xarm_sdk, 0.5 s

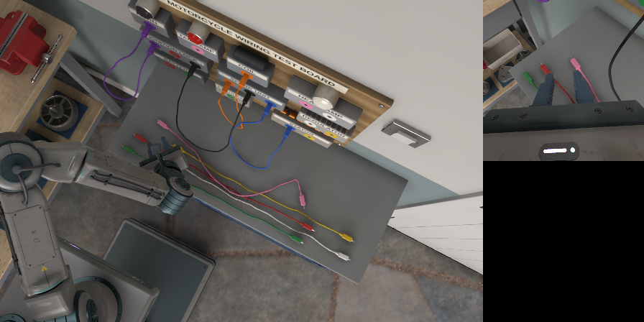R 512 50 96, 46 58 -67, 79 -62 1, 29. Base. Camera 398 -256 1335, 14 7 -99, 45 -89 0
arm.set_servo_cartesian([512.0, 49.6, 96.5, 179.1, -47.6, 52.4])
arm.set_gripper_position(227)
base.move(0.0, 0.0, 0.0)

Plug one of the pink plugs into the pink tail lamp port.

arm.set_servo_cartesian([579.0, 84.0, 55.3, 179.2, -47.5, 61.9])
base.move(-0.1, 0.0, 0.0)
